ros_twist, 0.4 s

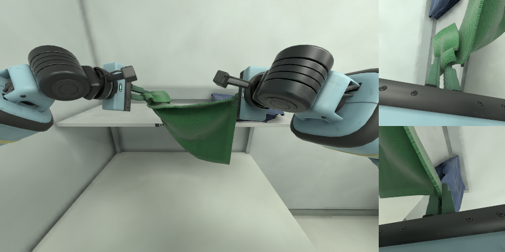R 545 -137 1360, 94 5 -34, 34 -7 94, 3. L 581 142 1369, 85 -42 -33, -33 7 -94, 8. Base. Head 0 23. Camera 145 0 1448, 92 0 -39, 0 -100 0

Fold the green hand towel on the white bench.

right_twist: {linear: {x: 0.012, y: 0.004, z: 0.029}, angular: {x: -0.21, y: 0.00, z: 0.09}}
right_gripper: {position: 0.000}
left_twist: {linear: {x: -0.008, y: -0.009, z: -0.039}, angular: {x: -0.22, y: 0.02, z: 0.09}}
left_gripper: {position: 0.006}
cmd_vel: {linear: {x: 0.000, y: 0.000}, angular: {z: 0.000}}
head: {pan: 0.00, tilt: 0.00}
